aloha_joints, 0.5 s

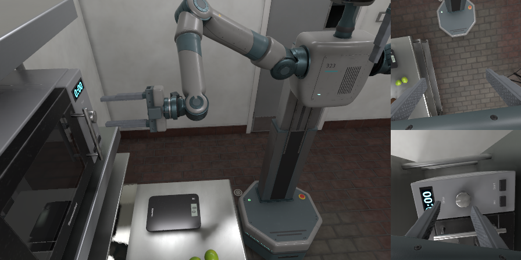R joints -9 123 -22 107 -149 93 -128, 418 -877 1427, 0 -100 -2, 26 1 -97, 66. L joints 145 4 -99 78 -35 98 -107, 436 -80 1571, 0 0 -100, 0 100 0, 128. Torso joints 892. Camera 1040 -655 1829, -79 4 -62, 6 100 -1
[2.539, 0.067, -1.734, 1.356, -0.611, 1.710, -1.865, 1.00, -0.160, 2.152, -0.384, 1.876, -2.595, 1.622, -2.231, 0.51, 0.892]

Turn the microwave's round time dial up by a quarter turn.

[2.538, 0.071, -1.734, 1.359, -0.613, 1.709, -1.865, 1.00, -0.182, 2.116, -0.466, 1.761, -2.662, 1.501, -2.208, 0.45, 0.892]
